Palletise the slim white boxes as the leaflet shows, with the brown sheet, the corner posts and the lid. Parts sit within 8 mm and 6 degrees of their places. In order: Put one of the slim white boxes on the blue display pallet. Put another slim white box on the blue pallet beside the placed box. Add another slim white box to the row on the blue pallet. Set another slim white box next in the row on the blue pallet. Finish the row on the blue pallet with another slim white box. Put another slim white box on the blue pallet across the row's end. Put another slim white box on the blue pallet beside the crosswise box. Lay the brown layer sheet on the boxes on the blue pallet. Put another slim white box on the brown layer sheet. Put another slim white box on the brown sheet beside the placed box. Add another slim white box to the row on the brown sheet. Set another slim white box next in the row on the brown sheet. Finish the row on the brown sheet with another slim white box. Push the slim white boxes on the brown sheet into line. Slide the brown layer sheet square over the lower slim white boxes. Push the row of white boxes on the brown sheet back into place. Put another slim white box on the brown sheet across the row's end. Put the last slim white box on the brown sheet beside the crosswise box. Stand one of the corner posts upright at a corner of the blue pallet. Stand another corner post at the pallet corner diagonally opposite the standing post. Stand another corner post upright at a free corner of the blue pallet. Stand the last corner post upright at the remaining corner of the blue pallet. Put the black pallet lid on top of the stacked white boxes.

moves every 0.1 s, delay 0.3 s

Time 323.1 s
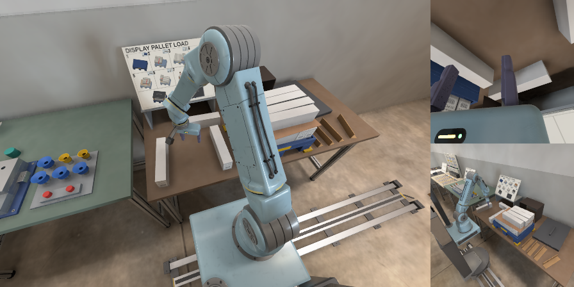C553 R462648366499600500401499514065e506538332

R448518487501487501500e468527503
R458519489500490500500
R475518493500494500500
R489516497500497501500
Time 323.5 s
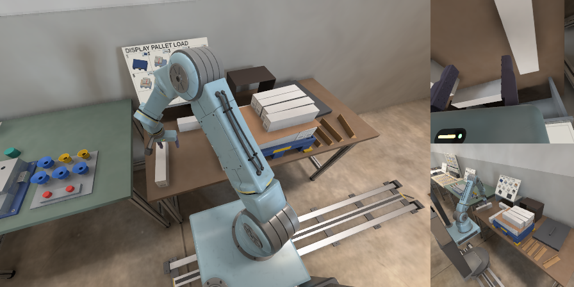C553 R436655359499600500400499491065e490549333

R498509500
hold
R500500500
hold
